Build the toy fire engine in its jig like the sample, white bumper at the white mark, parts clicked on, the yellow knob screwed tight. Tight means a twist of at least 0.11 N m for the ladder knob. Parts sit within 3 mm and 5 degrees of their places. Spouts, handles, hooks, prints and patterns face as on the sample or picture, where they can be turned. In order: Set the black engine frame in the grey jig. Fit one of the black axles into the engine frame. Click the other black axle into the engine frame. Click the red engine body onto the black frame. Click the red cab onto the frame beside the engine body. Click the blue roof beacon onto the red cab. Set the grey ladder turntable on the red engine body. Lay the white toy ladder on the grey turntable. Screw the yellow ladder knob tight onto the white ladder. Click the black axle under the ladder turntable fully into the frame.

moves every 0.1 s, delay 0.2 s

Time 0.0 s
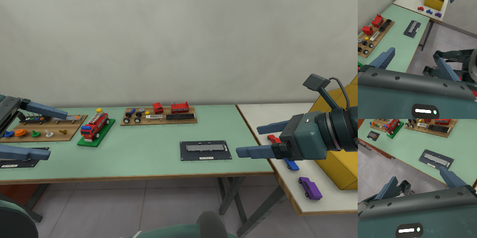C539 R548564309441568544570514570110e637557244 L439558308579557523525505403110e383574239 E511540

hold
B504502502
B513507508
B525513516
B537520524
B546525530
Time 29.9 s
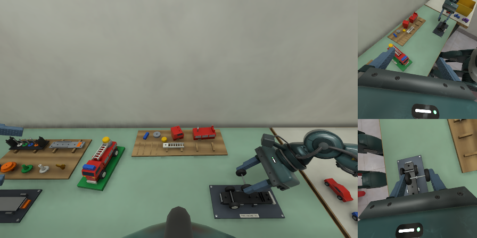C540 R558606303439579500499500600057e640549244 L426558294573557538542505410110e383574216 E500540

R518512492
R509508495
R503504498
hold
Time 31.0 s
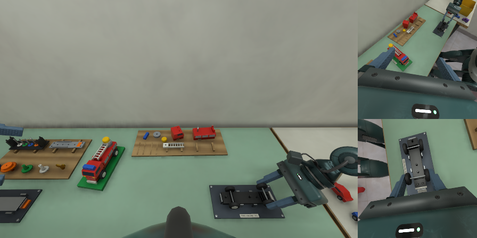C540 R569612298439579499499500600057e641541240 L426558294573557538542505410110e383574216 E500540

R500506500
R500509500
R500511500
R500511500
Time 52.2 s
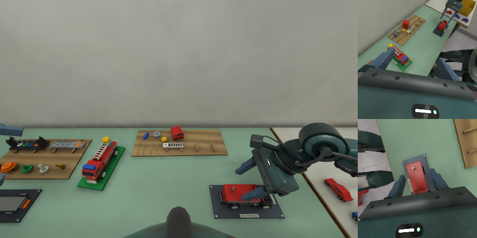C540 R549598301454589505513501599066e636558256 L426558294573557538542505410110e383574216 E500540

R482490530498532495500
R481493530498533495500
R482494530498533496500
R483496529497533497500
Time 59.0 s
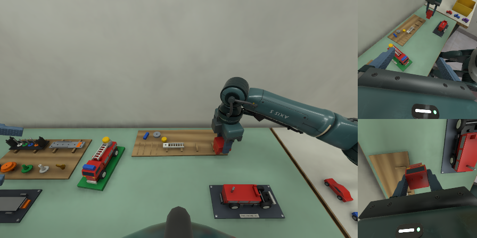C540 R549599330505600502513501401047e614555292 L426558294573557538542505410110e383574216 E500540

R540505468499506500500
R533507473499505500500
R527508478499504500500
R517508486
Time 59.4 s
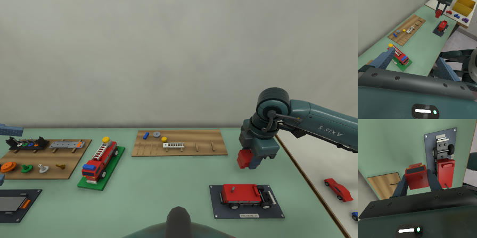C540 R566600316505600501504500400047e628553275 L426558294573557538542505410110e383574216 E500540

R510506492500501500500
R504503497
hold
hold
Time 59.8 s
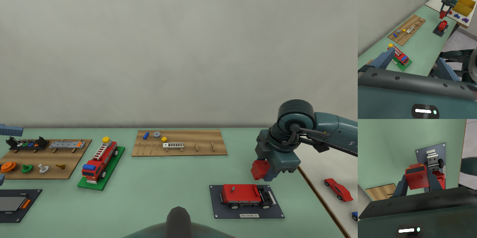C540 R572603311505600500501500400047e632552269 L426558294573557538542505410110e383574216 E500540

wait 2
R500501496
R499502491
R499502483
R498503477
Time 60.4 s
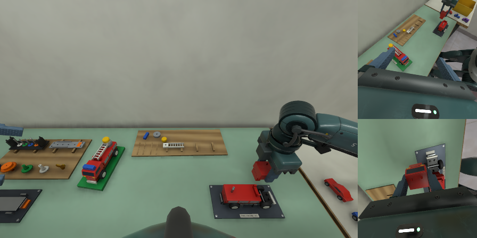C540 R572603310505600500501500400047e632552268 L426558294573557538542505410110e383574216 E500540

R498505476
R499507479500500499500
R499510486
R500513493
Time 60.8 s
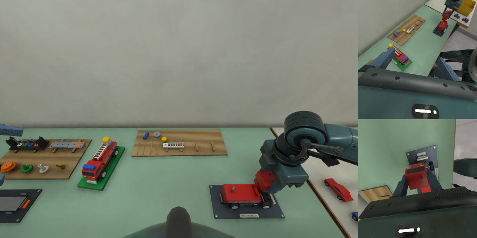C540 R572605301505600500501500400047e635552264 L426558294573557538542505410110e383574216 E500540

R500513497
R500512499
R500509500
R500505501
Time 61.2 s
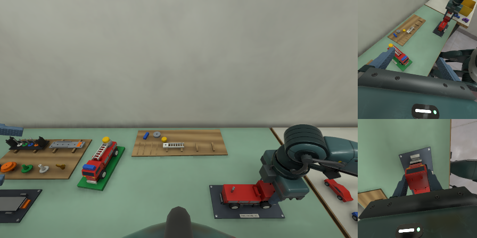C540 R572610298506600500501500400047e635553263 L426558294573557538542505410110e383574216 E500540

R500502501
hold
hold
R500503500
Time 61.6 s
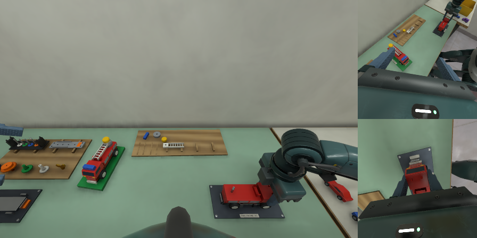C540 R572612298506600500501500400047e635554263 L426558294573557538542505410110e383574216 E500540

R500506500
R500510500
R500514500
R500516500
R500517500
R500518500
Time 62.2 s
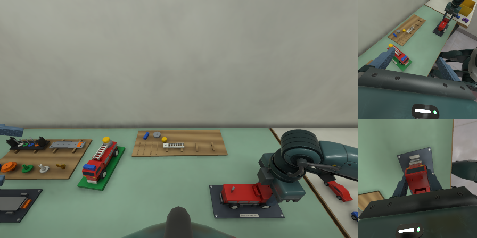C539 R572612298506600500501500400047e635554263 L426558294573557538542505410110e383575217 E500540

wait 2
R500514500
R500509500
R500505500
R500501500500500500512
R500500500
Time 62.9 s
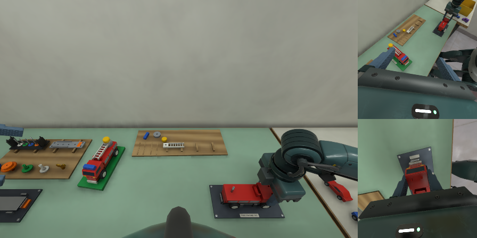C539 R572612298506600500501500400047e635554263 L426558294573557538542505410110e383574216 E500540

hold
R500500500
hold
hold
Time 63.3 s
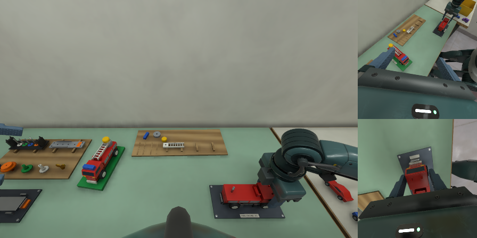C540 R572612298506600500501500400059e635554263 L426558294573557538542505410110e383574216 E500540

R500497500
R500492500
R500485500e502491501
R500479500
R499474501
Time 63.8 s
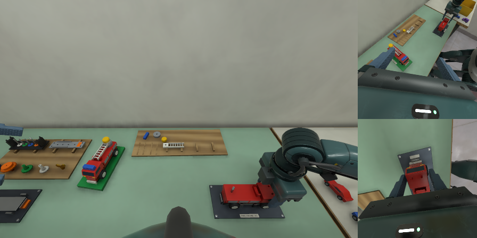C540 R572610298506600500501500400059e635553263 L426558294573557538542505410110e383574216 E500540

R496472503500498499500
R490475507500492498500
R483481512500485497496
R475489518501478496500
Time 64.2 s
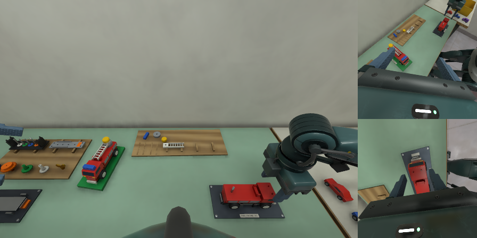C540 R571599299507600500503500400059e633550267 L426558294573557538542505410110e383574216 E500540

R469496524502473495500
R464501527502470494500e466497546
R462503528503469493500e466483544
R462503529504468494500e464485538
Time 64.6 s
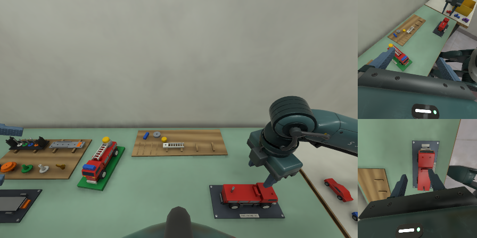C540 R560595307512599505536501407055e622552284 L426558294573557538542505410110e383574216 E500540

R462504530505468495500e464494531
R460505530505467495500
R460506530506467496500
R459506530507467497500
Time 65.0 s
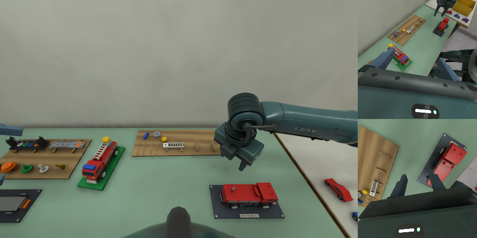C540 R544597319516597517574500432055e607547298 L426558294573557538542505410110e383574216 E500540

R459506530507467498500
R459506529507467498500
R459506529507468499500
R459506529507467500500
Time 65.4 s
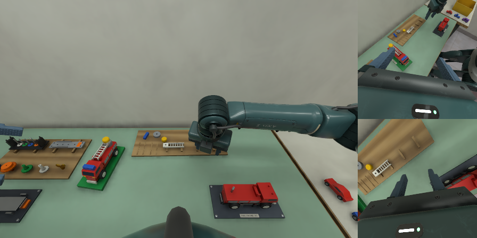C540 R527599331508594532597500474055e595547305 L426558294573557538542505410110e383574216 E500540

R459506529507468501500
R457507529507467502500
R456507528507467503500
R456507527507466504500
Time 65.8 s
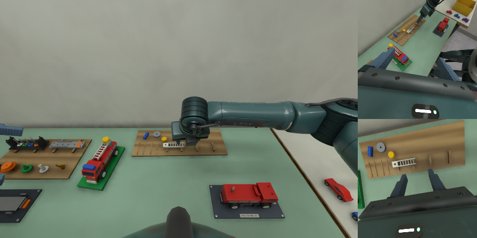C540 R509602343492591541598500520055e587548308 L426558294573557538542505410110e383574216 E500540

R457508526506467504500
R457508526506467505500
R457508525505467506500
R459509524504468506500
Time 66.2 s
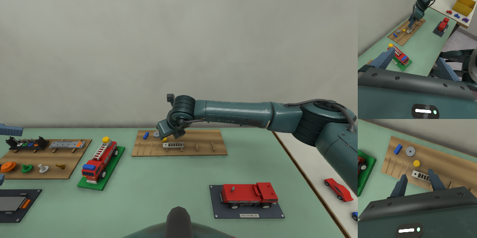C540 R491605354468586539577500563055e578551310 L426558294573557538542505410110e383574216 E500540

R461509523503470506500
R465509520503473506500
R470509517502477506500
R480507512501484505500
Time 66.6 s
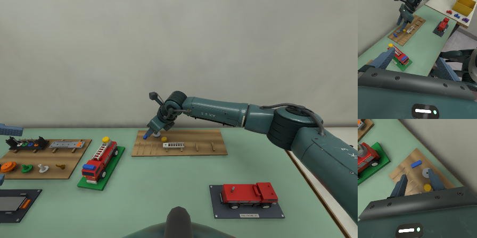C540 R473608364447581524542500591055e563557310 L426558294573557538542505410110e383574216 E500540

R488506507501490503500
hold
R499501500500499500500
hold
